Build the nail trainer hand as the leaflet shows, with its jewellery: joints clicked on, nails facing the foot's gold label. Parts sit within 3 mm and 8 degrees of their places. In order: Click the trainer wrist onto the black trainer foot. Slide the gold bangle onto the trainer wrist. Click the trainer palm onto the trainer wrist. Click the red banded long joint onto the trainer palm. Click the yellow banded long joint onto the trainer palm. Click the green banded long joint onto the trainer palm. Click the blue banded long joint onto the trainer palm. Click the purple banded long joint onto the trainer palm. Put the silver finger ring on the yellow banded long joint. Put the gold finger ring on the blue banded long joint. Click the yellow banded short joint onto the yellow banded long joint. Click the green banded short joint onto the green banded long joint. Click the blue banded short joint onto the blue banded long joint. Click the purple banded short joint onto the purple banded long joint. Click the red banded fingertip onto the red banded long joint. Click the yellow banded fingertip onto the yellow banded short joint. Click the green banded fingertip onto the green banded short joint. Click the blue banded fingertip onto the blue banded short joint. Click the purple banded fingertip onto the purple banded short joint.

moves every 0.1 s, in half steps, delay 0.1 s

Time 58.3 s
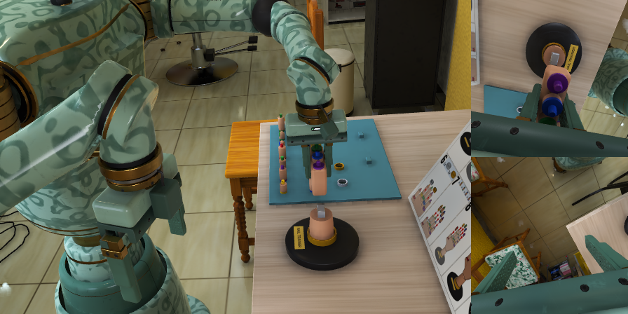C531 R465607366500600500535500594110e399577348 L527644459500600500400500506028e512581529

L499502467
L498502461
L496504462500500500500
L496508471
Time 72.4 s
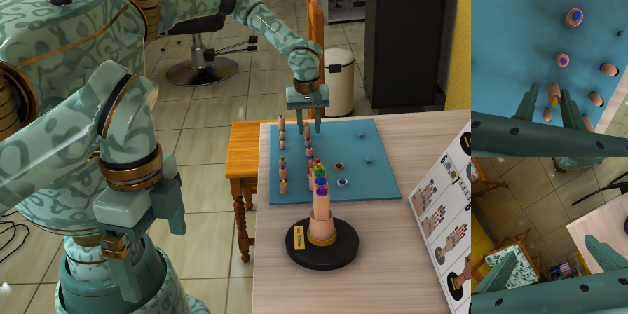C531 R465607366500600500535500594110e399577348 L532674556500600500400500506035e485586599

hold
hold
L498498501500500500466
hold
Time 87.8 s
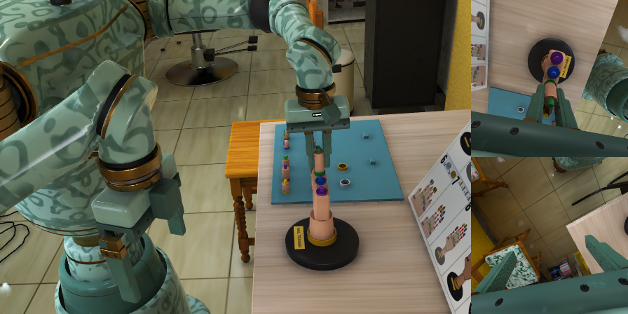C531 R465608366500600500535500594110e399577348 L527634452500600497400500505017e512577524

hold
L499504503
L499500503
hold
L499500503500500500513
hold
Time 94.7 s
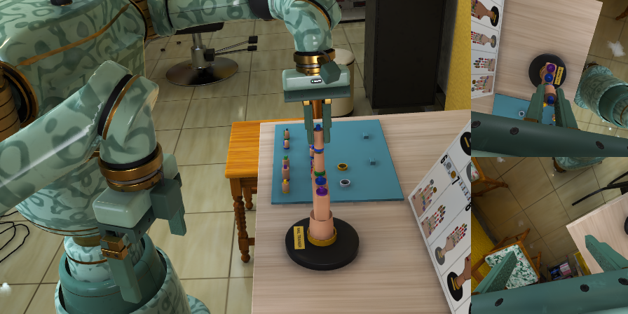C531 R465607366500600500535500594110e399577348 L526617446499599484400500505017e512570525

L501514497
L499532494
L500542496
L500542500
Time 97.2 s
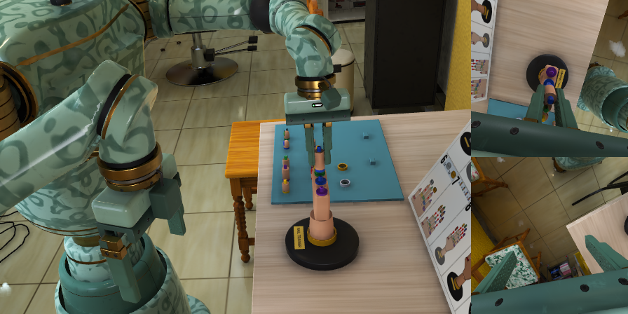C531 R465607366500600500535500594110e399577348 L526629446499599485400500506017e512578524

L498520501
L498526501
hold
L498528501
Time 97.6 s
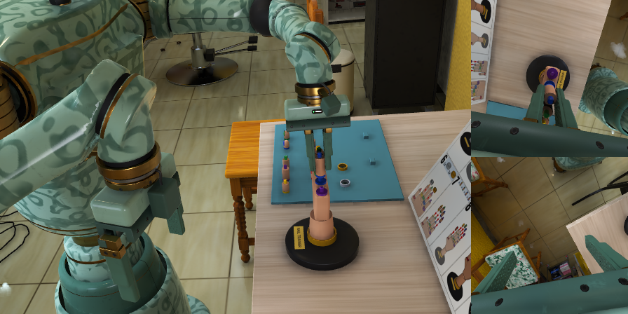C531 R465607367501600500535500594110e399577348 L526631445500599483400501505017e512580525

hold
hold
L498510501
L498490501
L498474501
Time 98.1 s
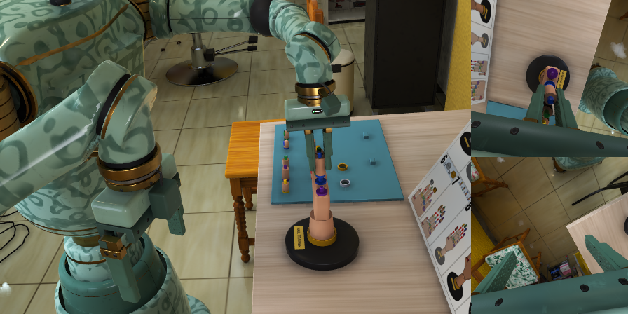C531 R465608366500600500535500594110e399577348 L526631446500599484400500505017e512580525

L498462501
L498474501
L500490500
hold
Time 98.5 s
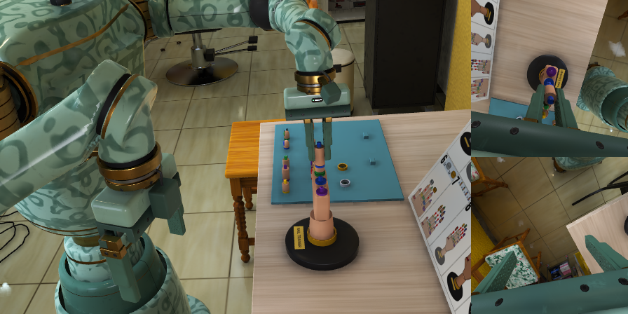C531 R465607366500600500535500594110e399577348 L526626445499599484400500506017e512576524

hold
L498516501499500503500
L499530498500500504500
L501530497
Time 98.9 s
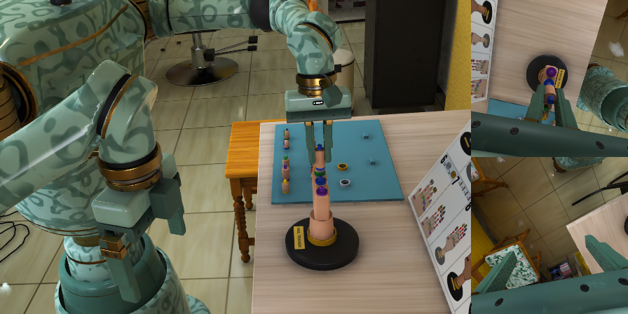C531 R465607366500600500535500594110e399577348 L526628445498599484400499505017e512577524

L499520498
L498520501
L499522503
L501520502
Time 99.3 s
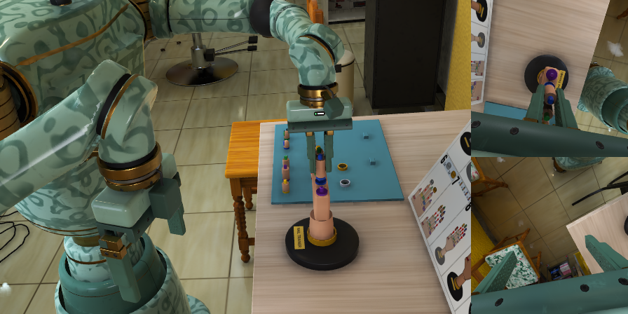C531 R465607366501600500535500594110e399577348 L526632445497599484400498505017e512580524

hold
L500510500
L498510501500500500500
hold
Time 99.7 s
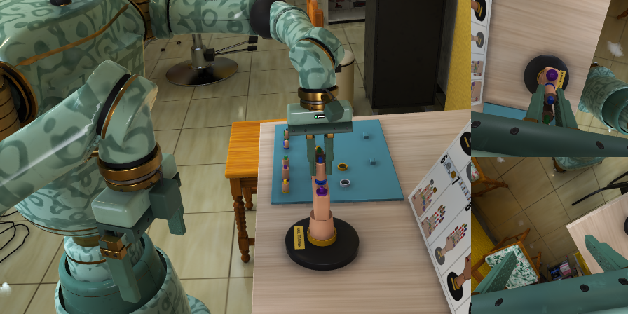C531 R465607366500600500535500594110e399577348 L526634445497599484400498506017e512580524

hold
L501504502
L501500502
hold
L500498500500500500513
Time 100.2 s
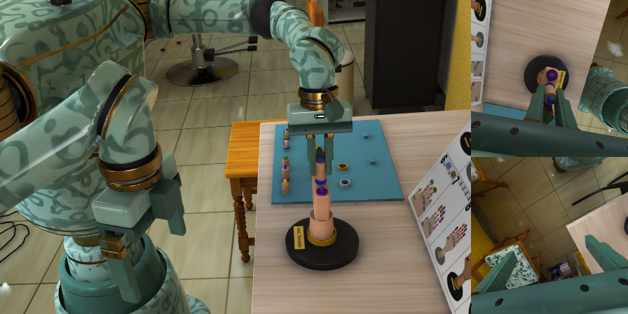C531 R465608366500600500535500594110e399577348 L526634445497599484400498506017e512580524

hold
hold
hold
L498496501
L498476501
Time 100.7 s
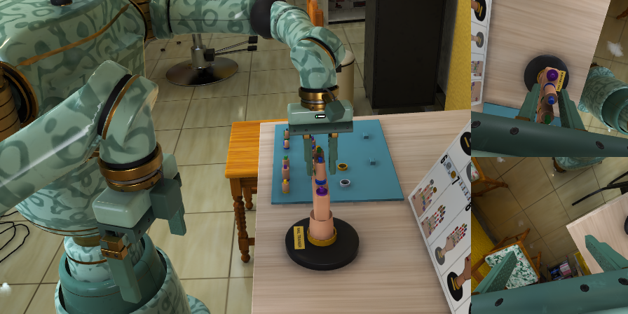C531 R465607366500600500535500594110e399577348 L527633445497599484400498505030e512580524

L497450504
L496432513
L492428529
L489448548502500499500
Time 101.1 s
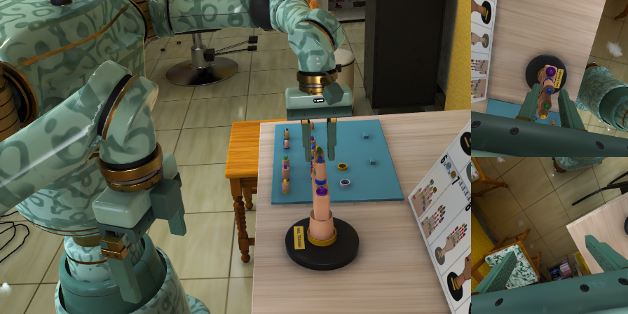C531 R465607366500600500535500594110e399577348 L526624446497599484400498506030e512575525

L485476566506500499505e505492558
L480508580509502500500
L480532587509502500500
L480548587509502500500
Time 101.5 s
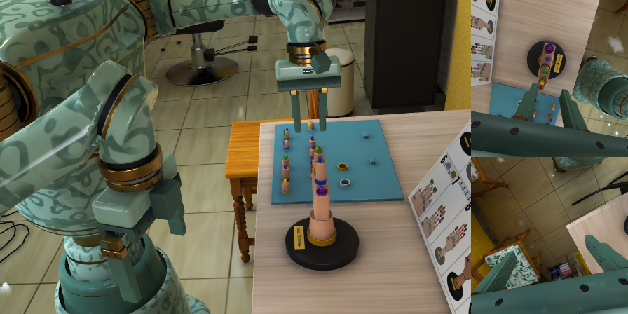C531 R465607366500600500535500594110e399577348 L523618459498599487400499506035e513572537

L481556584509502500500
L481562582509502500500
L483566576509502500500
L483570572509500500500
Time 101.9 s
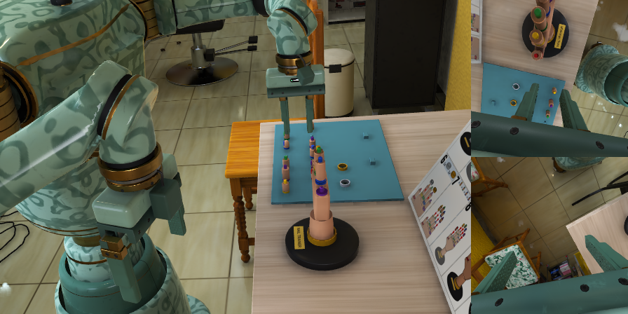C531 R465607366500600500535500594110e399577348 L519629478499600493400500508035e512577553

L484570569508500498500
L483572567506502499500
L486574564504502500500
L487576561
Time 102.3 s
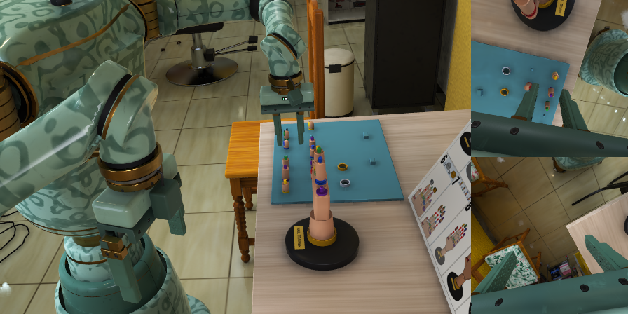C531 R465607366500600500535500594110e399577348 L515645493500600498400500508035e508583566

L487576554502500499500
L490564541
L493548531
L495526516
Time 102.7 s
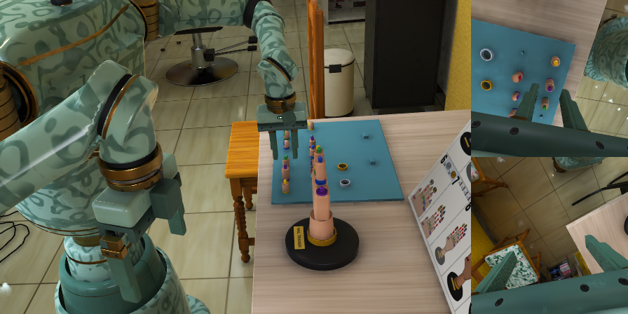C531 R465607366500600500535500594110e399577348 L512661505500600500400500509035e503590575

L498508505
hold
hold
L498518501
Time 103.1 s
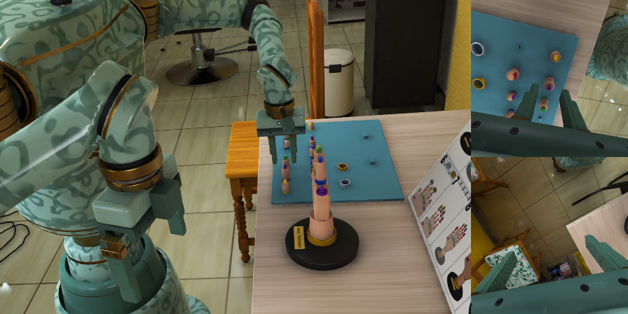C531 R465607366500600500535500594110e399577348 L512665507500600500400500509035e502592576

L500538500
L501542502
L501534502
L500520500
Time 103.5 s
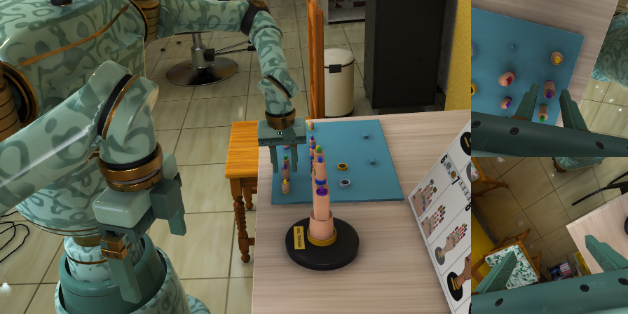C531 R465608366500600500535500594110e399577348 L512672508500600500400500509035e502595575

L498510501
hold
hold
L500498500500500500465
hold
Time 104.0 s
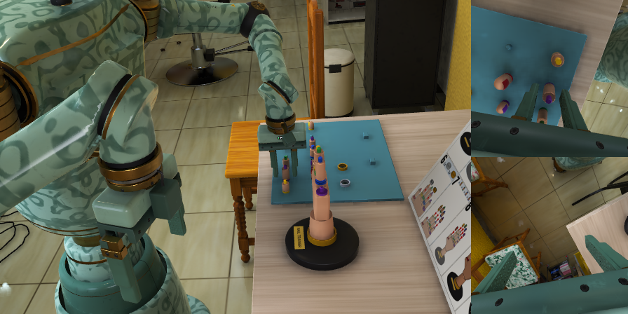C531 R465607366500600500535500594110e399577348 L512674508500600500400500509035e502596575

hold
hold
L500496500
L499480498
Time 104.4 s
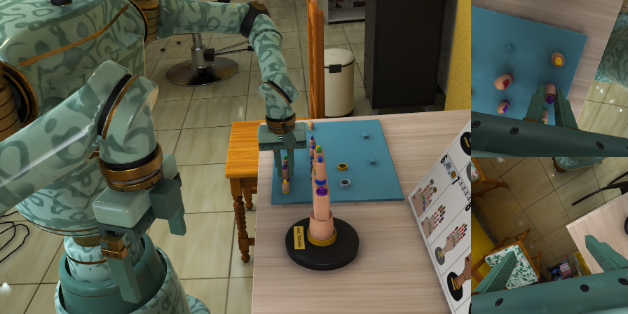C531 R465607366500600500535500594110e399577348 L512674508500600500400500509017e502596575

L498460496
L503440487
L505424475
L507416461
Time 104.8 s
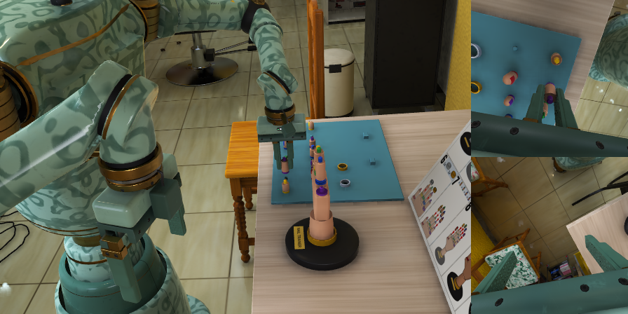C531 R465607366500600500535500594110e399577348 L512666506500600500400500509017e503593575

L509412448
L511414443
L512418440501498502500
L512422435
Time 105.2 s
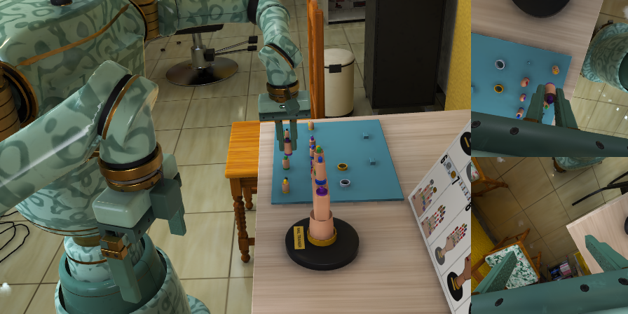C531 R465607366500600500535500594110e399577348 L515647495500600500400500509017e508584567

L513424433
L512426428
L513430426500498500500
L514434423
